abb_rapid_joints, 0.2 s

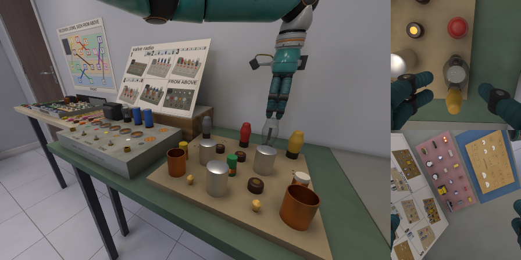R joints -27 111 70 116 -58 105 132, 297 -365 334, 0 1 -100, 0 100 1, 126, tips 0 -75 146, 12 74 147, -12 74 147. L joints 93 50 -71 69 -89 90 58, 591 216 133, 1 0 -100, 94 34 1, 51, tips 0 34 145, 12 -34 147, -12 -34 146. Torso joints 467. Base. Head 49 23. Camera 168 69 236, 61 69 -39, 75 -66 0
T_ROB_R: MoveAbsJ [-26.7,111.0,69.8,115.8,-58.1,105.3,132.0], vmax, fine, tool0;
T_ROB_R: g_MoveTo 126.1;
T_ROB_R: Set_thumb [0.0,-74.9,145.6];
T_ROB_R: Set_index [11.5,73.6,146.7];
T_ROB_R: Set_middle [-11.5,73.6,146.7];
T_ROB_L: MoveAbsJ [92.6,50.3,-70.5,68.6,-89.5,89.7,57.7], vmax, fine, tool0;
T_ROB_L: g_MoveTo 51.1;
T_ROB_L: Set_thumb [0.0,34.5,145.0];
T_ROB_L: Set_index [11.5,-33.7,146.7];
T_ROB_L: Set_middle [-11.5,-33.6,146.2];
Set_torso [466.8];
Set_base [0.0,0.0,0.0];
Set_head [48.7,22.9];

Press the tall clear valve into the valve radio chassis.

T_ROB_L: MoveAbsJ [91.6,49.7,-70.8,68.0,-90.0,88.6,57.4], vmax, fine, tool0;
T_ROB_L: g_MoveTo 51.6;
T_ROB_L: Set_thumb [0.0,34.8,145.0];
T_ROB_L: Set_index [11.5,-34.0,146.7];
T_ROB_L: Set_middle [-11.5,-33.4,146.2];
